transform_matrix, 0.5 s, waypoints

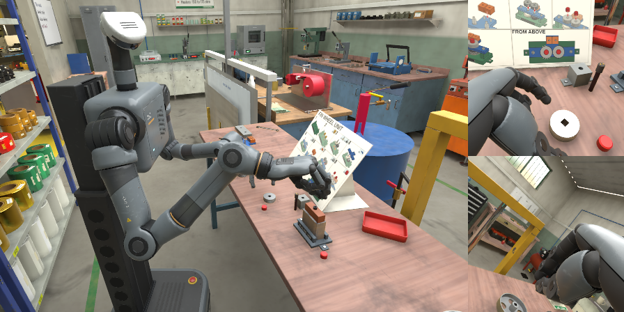R 608 -339 1117, 63 -14 -77, 75 -16 64, 0, tips 16 41 123, 24 52 125, 6 50 124, -13 41 61. L 505 81 878, 13 -60 -79, -94 -32 8, 45, tips 16 -4 124, 27 -88 125, 6 -44 74, -13 -41 66. Base. Camera 426 -885 1485, -4 90 -44, 100 3 -3
right matrix: 0.206 0.753 0.625 0.608 0.979 -0.155 -0.135 -0.339 -0.005 0.640 -0.769 1.117; gripper: 0.000; thumb: 0.016 0.041 0.123; index: 0.024 0.052 0.125; middle: 0.006 0.050 0.124; ring: -0.013 0.041 0.061
left matrix: 0.302 -0.944 0.133 0.505 -0.733 -0.319 -0.600 0.081 0.609 0.084 -0.789 0.878; gripper: 0.045; thumb: 0.016 -0.004 0.124; index: 0.027 -0.088 0.125; middle: 0.006 -0.044 0.074; ring: -0.013 -0.041 0.066
base: 0.000 0.000 0.000

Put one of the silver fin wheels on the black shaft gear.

right thumb: 0.017 0.044 0.122; index: 0.024 0.049 0.124; middle: 0.006 0.049 0.124
left matrix: 0.303 -0.942 0.144 0.529 -0.725 -0.326 -0.606 0.055 0.618 0.079 -0.782 0.852; thumb: 0.017 -0.005 0.124
